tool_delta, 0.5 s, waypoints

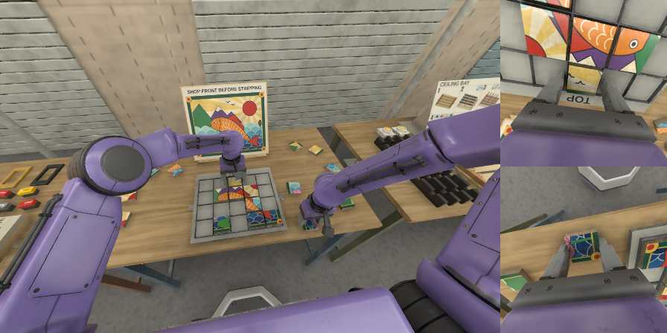R 215 585 253, 0 100 0, -99 0 -13, 55. L -67 572 431, 1 100 0, -99 0 -14, 70. Base. Camera 605, 0 75 66, 100 0 0

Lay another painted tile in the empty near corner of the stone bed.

R499510470500500501491 L504511480 B500500500
